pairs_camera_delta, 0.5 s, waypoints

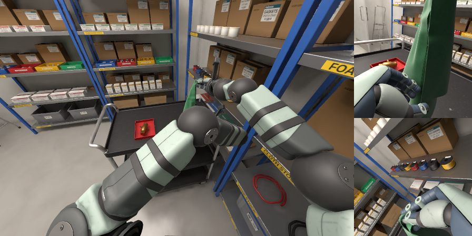R 102 -174 556, -69 -34 64, 71 -13 69, 0, tips 13 35 106, 20 42 105, 3 39 106, -11 38 102. L 114 2 661, 14 -7 99, 98 12 -13, 20, tips 13 -23 104, 17 -55 105, 3 -55 105, -11 -56 103. Head 32 39. Camera 1429, 0 -78 -63

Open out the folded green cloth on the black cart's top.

R: position x=+0 y=+0 z=+0 thumb thumb_x=+3 thumb_y=+25 thumb_z=-11 index index_x=-4 index_y=-15 index_z=-7 middle middle_x=+1 middle_y=-7 middle_z=-4 ring ring_x=+0 ring_y=+1 ring_z=+0 | L: position x=+4 y=-2 z=+25 rotation rx=+0.1 ry=+0.0 rz=+0.0 grip=-1 thumb thumb_x=+0 thumb_y=+0 thumb_z=+0 index index_x=+0 index_y=+0 index_z=+0 middle middle_x=+0 middle_y=+0 middle_z=+0 ring ring_x=+0 ring_y=+0 ring_z=+0
